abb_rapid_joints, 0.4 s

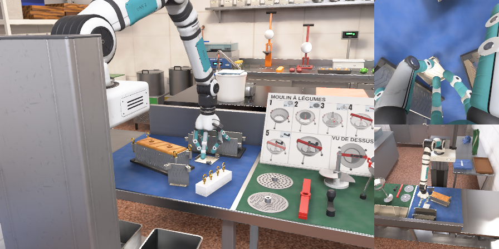R joints 12 61 91 0 28 -94, 601 -117 69, 0 0 -100, 14 99 0, 26, tips 0 -21 147, 113 -36 129, 13 17 147, -13 17 147, -113 -37 129. Torso joints 926. Base. Camera -588 -529 552, 88 37 -29, 38 -92 -2
MoveAbsJ [12.3,60.6,91.3,0.2,28.0,-94.3], vmax, fine, tool0;
g_MoveTo 26.4;
Set_thumb [0.0,-21.1,147.0];
Set_index [113.0,-36.4,129.2];
Set_middle [12.5,17.3,146.9];
Set_ring [-12.5,17.0,146.8];
Set_little [-112.7,-36.9,129.2];
Set_torso [926.3];
Set_base [0.0,0.0,0.0];

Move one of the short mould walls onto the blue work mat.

MoveAbsJ [12.2,62.2,90.2,0.2,27.4,-94.2], vmax, fine, tool0;
Set_thumb [0.0,-21.4,146.2];
Set_index [112.2,-36.3,129.8];
Set_middle [12.2,17.0,146.7];
Set_ring [-13.0,16.8,146.9];
Set_little [-111.9,-36.6,129.7];
